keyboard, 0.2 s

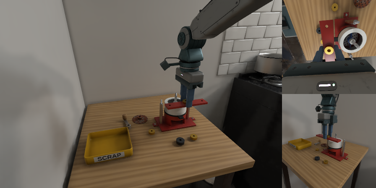R 161 255 491, 1 100 -1, -21 1 98, 34. Camera 407, -1 41 91, 100 4 0

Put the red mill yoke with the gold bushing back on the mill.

> a9 r19 w37 x11
